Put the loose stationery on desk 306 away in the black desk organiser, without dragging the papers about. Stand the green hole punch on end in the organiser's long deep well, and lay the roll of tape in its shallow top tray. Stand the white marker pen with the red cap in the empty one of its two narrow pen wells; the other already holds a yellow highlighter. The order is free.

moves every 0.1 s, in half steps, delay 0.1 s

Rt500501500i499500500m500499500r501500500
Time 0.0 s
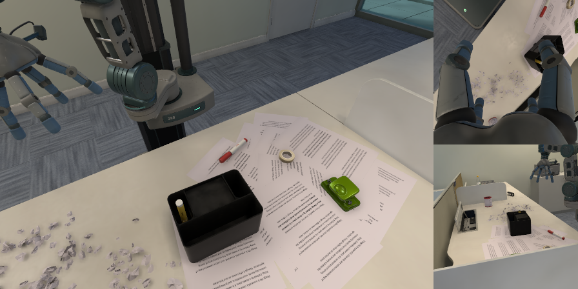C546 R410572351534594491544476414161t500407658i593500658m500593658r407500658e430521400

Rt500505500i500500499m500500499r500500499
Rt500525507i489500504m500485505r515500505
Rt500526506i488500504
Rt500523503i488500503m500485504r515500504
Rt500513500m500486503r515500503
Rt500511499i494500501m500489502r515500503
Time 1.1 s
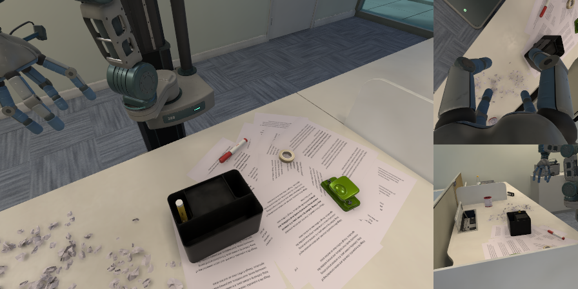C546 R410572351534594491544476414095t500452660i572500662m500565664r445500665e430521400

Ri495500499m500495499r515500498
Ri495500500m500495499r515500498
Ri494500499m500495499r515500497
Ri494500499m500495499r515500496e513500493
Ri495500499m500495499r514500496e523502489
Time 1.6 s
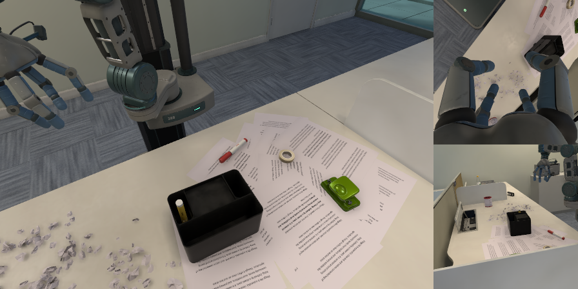C546 R410572351534594491544476414083t500457657i566500661m500558663r466500663e430521400

Ri495500499m500495499r514500495e527502488
Ri495500499m500495499r514500495e526502486
Ri495500499m500495498r513500494e524502487
Ri495500498m500496498r513500493e523504489
Ri495500498m500496498r513500493e521506487
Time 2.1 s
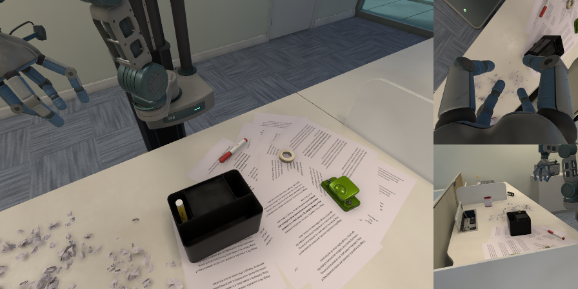C546 R410572351534594491544475414075t500457657i557500659m500550660r489500655e437522396

Ri496500498m500495498r512500492
Ri497500499m500495498r512500492e517506492
Rr511500491e518510490
Rr511500491
Rr510500490e513510493
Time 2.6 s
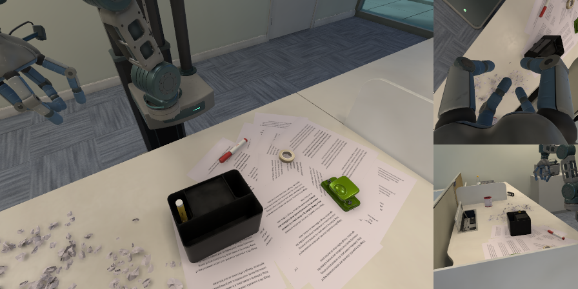C546 R411572351534594491544475414069t500457657i552500657m500544658r507500643e441523394

R506506500506502500500r510500490
R527516499513504499500r509500489
R547530496525506500500r508500490
R572542496538508502500r505500492
R592548499545512506500r503500493
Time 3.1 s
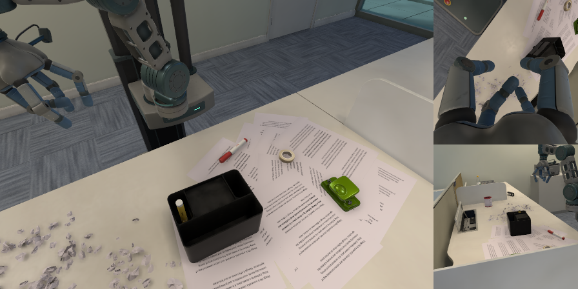C546 R417576351534594502541487410068t500457657i552500657m500543658r521500628e446524393

R596548501544514513500r502500494
R598544502538514522500r502500494
R602540504532514527500r501500494
R603538502525516531500r501500495
R602536504517518537500r501500495
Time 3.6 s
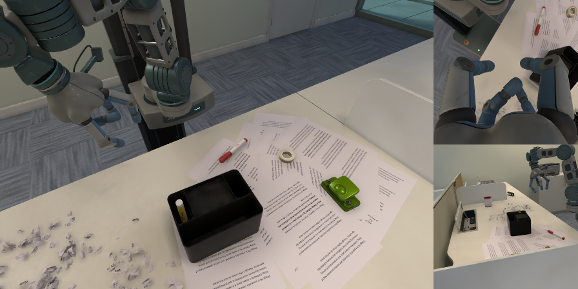C546 R443588352520592532529526408068t500457657i552500657m500543658r524500618e458523395

R605532504508518540500r501500495
R605528504500520540500r501500495
R605526501491520537500r500500495
R607526501483522534500r500500495
R607522501474522531500r500500495e586506539
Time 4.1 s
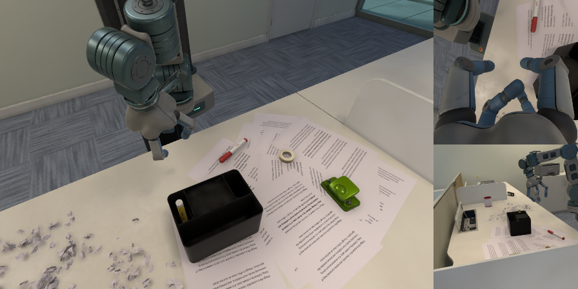C546 R470597353493594533501533406068t500457657i552500657m500543658r525500611e473523399

R606520502470524527500r500500495
R605520501466524520500r500500495
R606520502462526515500r500500495
R607516504459528510500r499500495
R606514502458528502500r499500495
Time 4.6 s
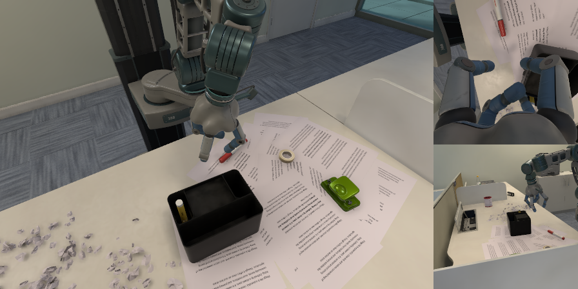C546 R498603353478597509474503403068t500457657i552500657m500543658r524500603e492525412

R605516504458528497500r499500496
R606516505456530493500
R605514507456532487500
R605514507456530481500
R602514507458530477500
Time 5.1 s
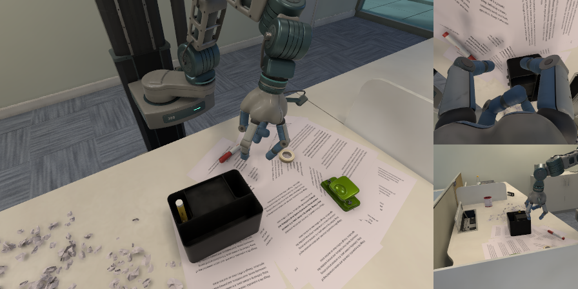C546 R525607353480595477448470420068t500457657i552500657m500543658r524500599e502526425

R598516508459530473500
R595516508461528469500
R590518509464528466500
R586518508465526464500
R582522506465524462500
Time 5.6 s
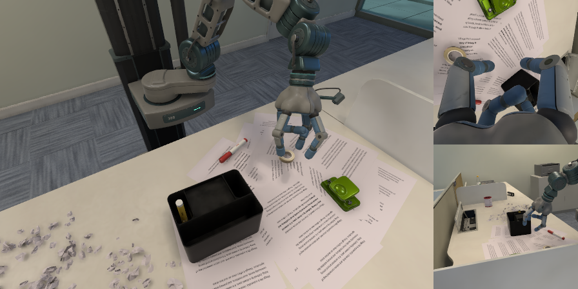C546 R551611355494586449421464450068t500457657i552500657m500543658r523500599e510529434

R578524508468522459500
R572526508468520456500
R568532506469516454500
R564538508471512453500
R554538506474508456500
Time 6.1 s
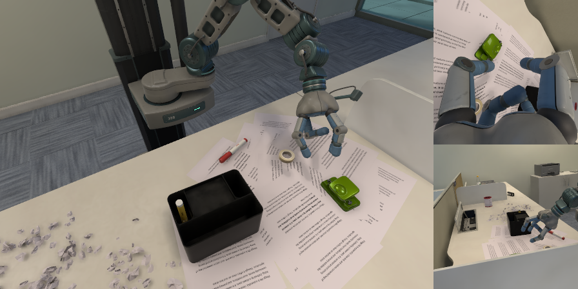C546 R572618357512567426404487474068t500457657i552500657m500543658r523500599e520536440

R538534507480504466500
R523524506489502477500
R508512500494500489500
hold
hold
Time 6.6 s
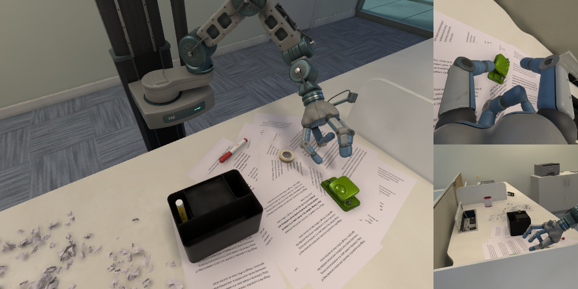C546 R579624358523553418403506477068t500457657i552500657m500543658r523500599e525542442

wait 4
R499500499
hold
hold
hold
Ri493500501
Ri495500502
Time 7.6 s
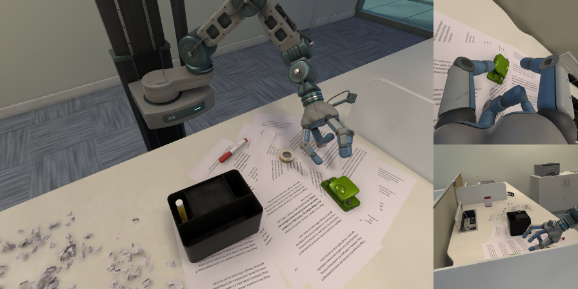C546 R579624358523553418403506477068t500457657i550500657m500543658r523500599e525542442

Ri486500498
Ri486500497
Ri486500497
Ri487500496
Ri487500495
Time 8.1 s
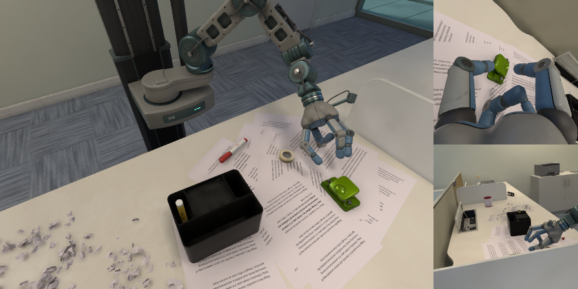C546 R579624358523553418403506477068t500457657i531500655m500543658r523500599e525542442

Ri487500495
Ri487500494
Ri488500494
Ri488500493
Ri489500493
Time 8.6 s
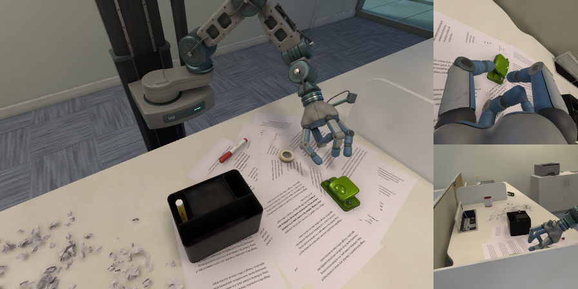C546 R579624358523553418403506477068t500457657i514500647m500543658r523500599e525542442

Ri489500492
R501508493i489500492
R504522482i490500491
R506534472i490500491
R507538468i491500491
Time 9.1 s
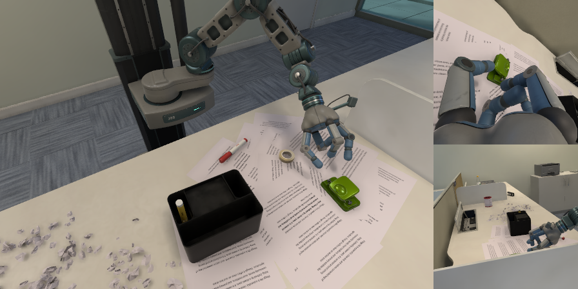C546 R580628354522553418403506477068t500457657i496500634m500543658r523500599e528545439

R507540468i491500490
R509542469500500500500i492500490
R506538472i492500490
R506530477i493500489
R503522483i493500489
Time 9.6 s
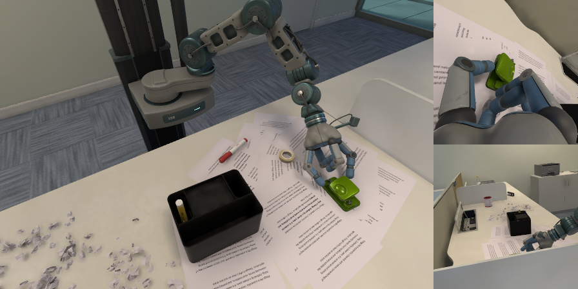C546 R582638347522553418403506478068t500457657i487500623m500543658r523500596e532553431

R502516490i493500489
R500508494
Ri494500489
Ri494500489
R500500500
hold
Rt500512500m500492500
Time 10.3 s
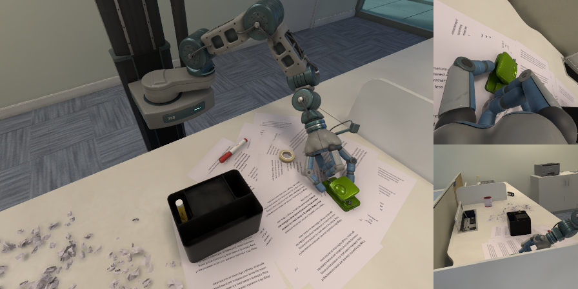C546 R582640345522553418403506477068t500457657i486500622m500543658r523500595e533554430

Rt500507504m500495502
Rt500508503m500494502
Rt500508502m500494501
Rt500513499m500494501
Rt500514498m500494500
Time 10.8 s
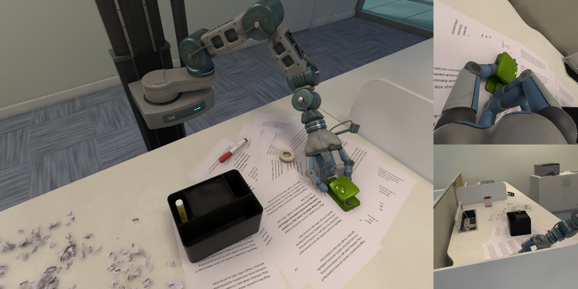C546 R582640345522553418403506477043t500472660i486500622m500534659r523500595e533555430

Rt500514497m500493500
Rm500492499
Rt500510498m500493500
Rt500510497m500493500
Rt500510497m500492499
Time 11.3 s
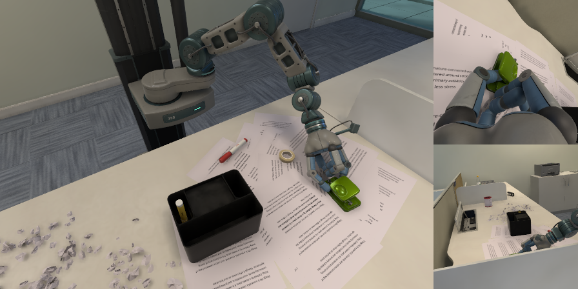C546 R582640345522553418403506477023t500487658i486500622m500529660r523500595e533555430

Rt500506497m500490498
Rt500502498
Rt500498499
R500496500
R500486500
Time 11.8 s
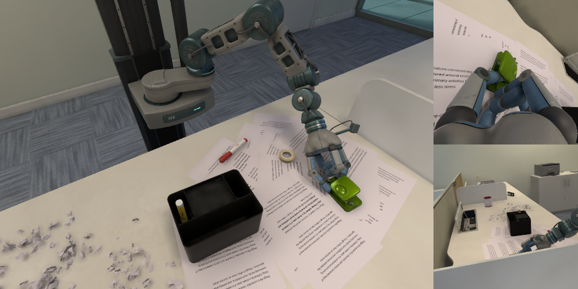C546 R582640345522553418403506477021t500487657i486500622m500527661r523500595e533555430

R497470497500496506500
R493452496500490514500t500500501
R486444494498480524500
R477442491497472537500t500501501m500494498
R472446486497466542500t500503499m500494498
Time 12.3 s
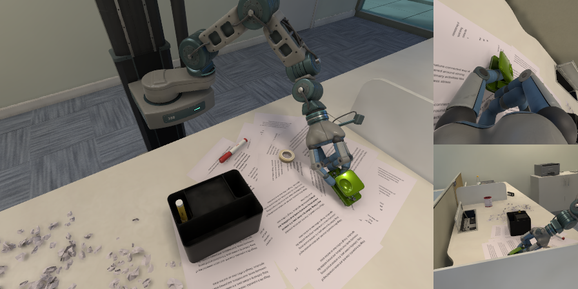C546 R579629344524556420407489465020t500484659i486500622m500523660r523500595e526544430

R468450484498462544500t500505498m500493498
R463454483497460542500t500506496
R459458481495460544500
R456462481495460544500
R455464480495460541500e449470494
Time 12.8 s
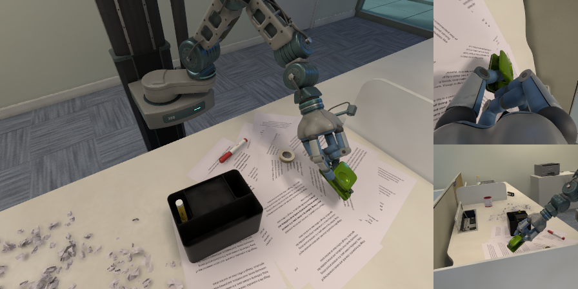C546 R570617340527563427436455437018t500486657i486500621m500523661r523500595e513532427

R452466480495458541500
R452470480494456540500
R451472478495456538500
R449472477495456538500
R451472478494456537500
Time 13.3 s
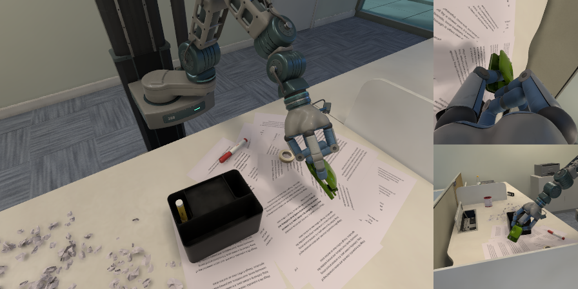C546 R557609335530570436484437424018t500486657i486500621m500523661r523500595e500525425

R451472478493454535500
R452472477493454535500
R449472477493452535500
R449474477493452532500
R449474477491452531500
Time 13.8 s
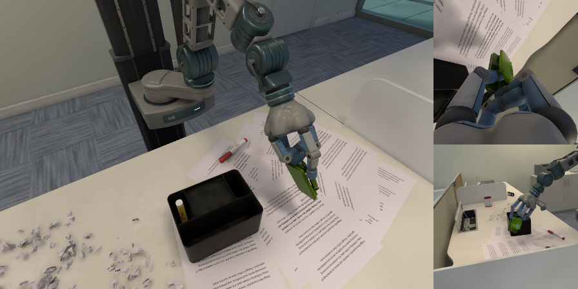C546 R544602329533576444536435433018t500487657i486500621m500523661r523500595e489522422

R449474477491452531500
R449476477493450530500
R446480477491450528500
R448482476490448527500
R449486477490448527500
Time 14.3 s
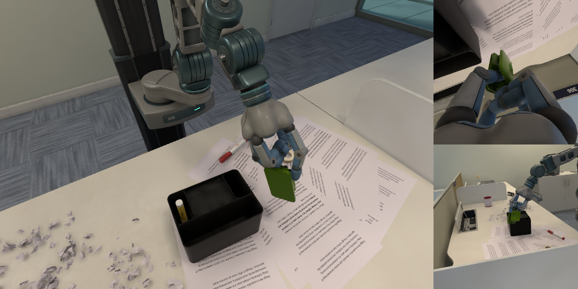C546 R531597324535581453576446465018t500487657i486500621m500523661r523500595e481521417

R445490475491448525500
R445492475491448525500
R445494475490448524500e480502466
R445498475490448521500t500499501e481504463
R445500475489446520500
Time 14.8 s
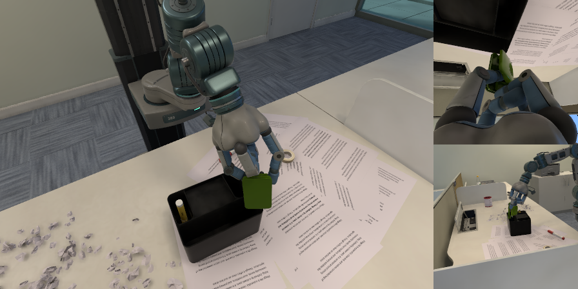C546 R516595318537585463593464510018t500486657i486500621m500523661r523500595e475522408

R445502475490452518500t500499502
R448504478493462513500t500502501
R462504484496476507500t500504499
R480502491t500507496m500494498
R497500500499498501500
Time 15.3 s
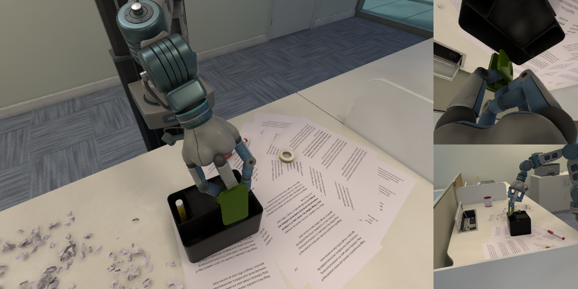C546 R505596313538587469589475539018t500485659i486500621m500522660r523500595e469522400

hold
R500498500
R499500499501500501500t500501499
R500506497511498506500
R501514496521496510500t500502498
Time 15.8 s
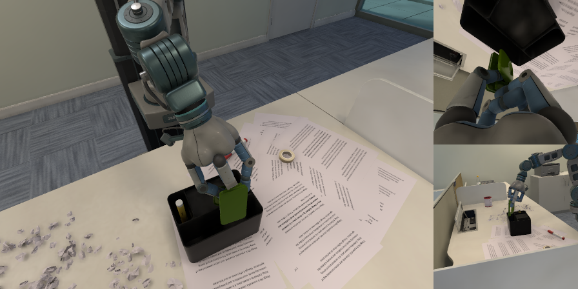C546 R505596313537589472589476539018t500485658i486500621m500521661r523500595e469523399

R501528496517496506500t500504498
R501538496507498501500t500505497
R501544499t500507497
R503550497
R500556497
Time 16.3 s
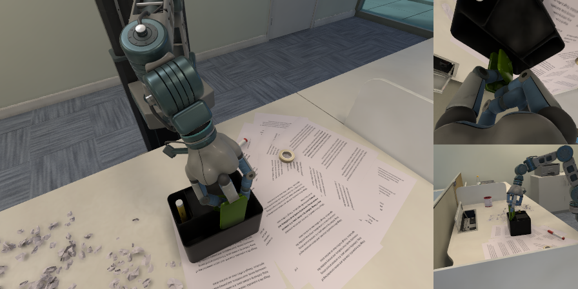C546 R506607312535592480589475538017t500486657i486500621m500522661r523500595e470525391

R499558499
R500556500501500501500
R500552500506500503500
R500542500506500503500
R499532499504500504500
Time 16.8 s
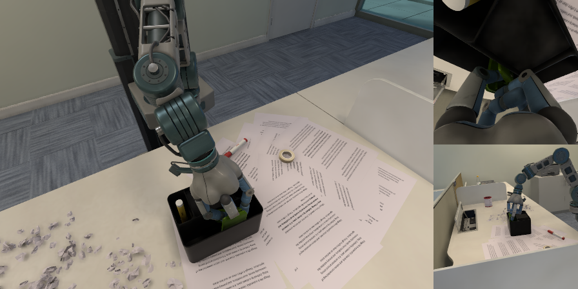C546 R506621312533593482589475538017t500486657i486500621m500522661r523500595e471528385

R500520500503500503500
R501512499
R500506500
hold
hold
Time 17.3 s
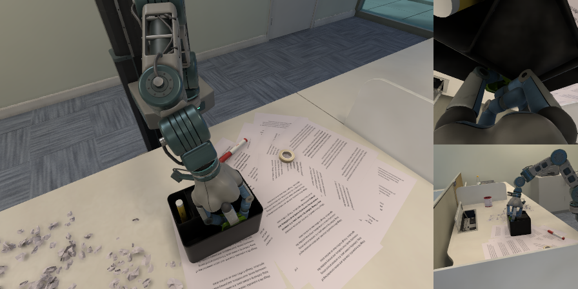C546 R506624312532593484590476537017t500486657i486500621m500522661r523500595e472530384

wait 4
R500500503t500492498m500506499
hold
Rt500492498
Rt500492497m500509501
Rt500492497m500507501
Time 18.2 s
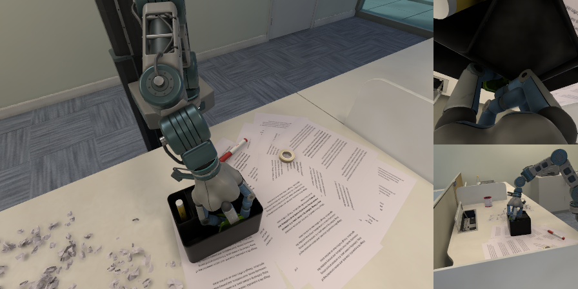C546 R506625312532593484590476537031t500477655i486500621m500527660r523500595e472529384

Rt500491497m500504501
Rt500485501
Rt500478504
Rt500476504
Rt500479502
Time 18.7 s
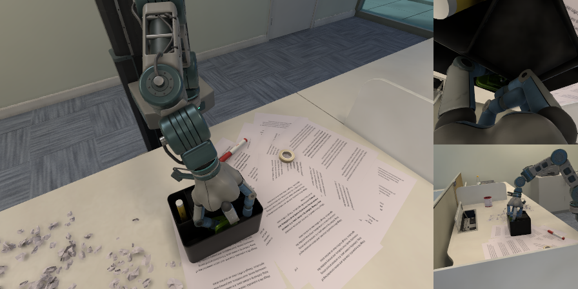C546 R506624312532593484590476537061t500453656i486500621m500533661r523500595e472529384

Rt500497501
Rt500508501
Rt500511500
Rt500509500
hold
